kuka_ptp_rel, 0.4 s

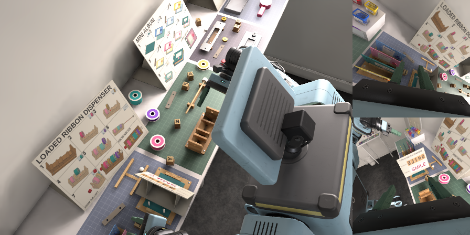R joints 73 49 -13 132 -76 78 -5, 407 -150 259, 17 84 -52, 96 -26 -10, 86. L joints -10 96 57 136 -108 61 70, 489 331 231, 72 -15 -68, 9 -95 30, 36. Torso joints 343. Base. Camera 262 523 1235, 21 -51 -84, -93 -38 -1

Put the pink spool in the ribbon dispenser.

R: PTP_REL {A1 0.65, A2 -2.02, A3 -8.99, A4 5.34, A5 -23.21, A6 -3.40, A7 18.73}
